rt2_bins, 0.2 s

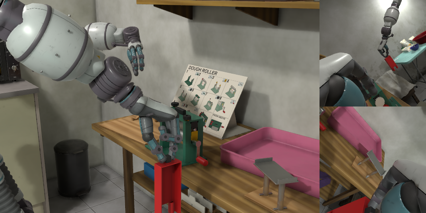R 430 -689 1025, 9 -34 -94, 99 10 6, 1, tips 21 43 153, 25 72 155, 9 56 79. L 632 137 1092, -6 -52 -85, 12 84 -52, 40, tips 22 -28 153, 30 -88 155, 6 -88 154. Camera 60 -1564 1433, 36 89 -28, 93 -38 -1

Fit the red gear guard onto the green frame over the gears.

0 126 159 129 128 128 128 255 128 128 128 128 128 128 128 128 128 128 128 128 128 128 128 169 128 128 128 128 128 128 128 128 128
